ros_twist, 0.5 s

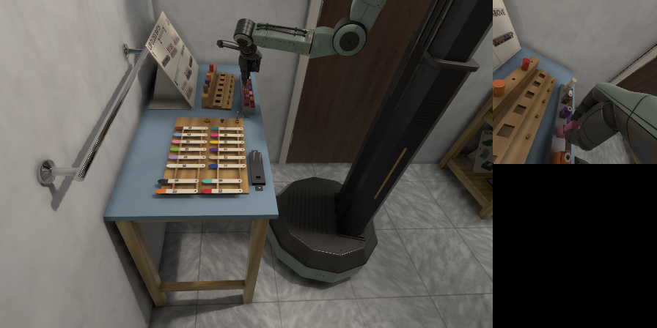R 498 -159 859, 0 0 -100, -11 -99 0, 9, tips 20 37 149, 21 75 151, 8 54 76, -13 51 67. Base. Camera 328 937 1415, 9 -71 -69, -98 -18 6

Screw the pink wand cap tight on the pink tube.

twist: {linear: {x: 0.002, y: -0.002, z: 0.000}, angular: {x: 0.00, y: -0.01, z: 1.33}}
gripper: {position: 0.012}
thumb: {thumb_x: 0.000, thumb_y: -0.002, thumb_z: 0.000}
index: {index_x: 0.000, index_y: 0.003, index_z: 0.000}
middle: {middle_x: 0.000, middle_y: 0.000, middle_z: 0.012}
ring: {ring_x: 0.000, ring_y: -0.003, ring_z: 0.017}
cmd_vel: {linear: {x: 0.000, y: 0.000}, angular: {z: 0.000}}
